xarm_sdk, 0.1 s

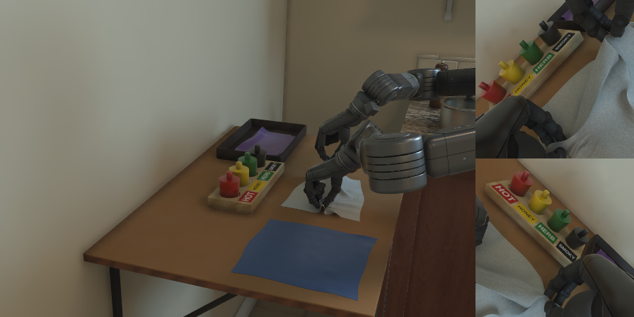R 482 -37 973, 1 0 -100, 98 20 1, 0, tips 17 46 121, 24 61 125, 6 59 125, -10 43 56, -22 42 51. L 462 123 916, 4 -1 -100, -98 20 -4, 0, tips 16 -40 123, 23 -54 125, 6 -53 124, -9 -40 60, -21 -40 55. Base. Camera 145 1395 1531, 37 -86 -36, -92 -40 1
right.set_servo_cartesian([482.4, -37.5, 972.6, 179.6, 0.2, 101.6])
right.set_gripper_position(0)
right.move_thumb(17.3, 45.7, 121.1)
right.move_index(24.1, 60.5, 125.2)
right.move_middle(5.8, 58.9, 124.7)
right.move_ring(-10.1, 43.3, 55.9)
right.move_little(-21.9, 41.9, 51.0)
left.set_servo_cartesian([461.7, 122.6, 915.7, -177.6, -0.3, -101.7])
left.set_gripper_position(0)
left.move_thumb(15.7, -40.1, 122.6)
left.move_index(23.3, -54.3, 124.6)
left.move_middle(5.7, -53.4, 123.9)
left.move_ring(-9.5, -40.5, 60.2)
left.move_little(-20.7, -39.9, 54.5)
base.move(0.0, 0.0, 0.0)

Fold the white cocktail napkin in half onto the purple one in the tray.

right.set_servo_cartesian([482.2, -38.1, 973.2, 179.6, 0.1, 101.6])
right.move_thumb(17.3, 56.9, 116.1)
right.move_index(22.4, 50.5, 121.4)
right.move_middle(5.5, 50.0, 120.4)
right.move_ring(-9.8, 43.7, 55.4)
right.move_little(-21.2, 41.1, 51.8)
left.set_servo_cartesian([461.5, 122.6, 916.3, -177.7, -0.2, -101.7])
left.move_thumb(16.2, -47.0, 120.1)
left.move_index(22.4, -50.3, 123.6)
left.move_middle(5.8, -49.9, 122.9)
left.move_ring(-9.5, -40.5, 58.7)
left.move_little(-21.0, -40.6, 52.9)
base.move(-0.1, 0.0, 0.0)
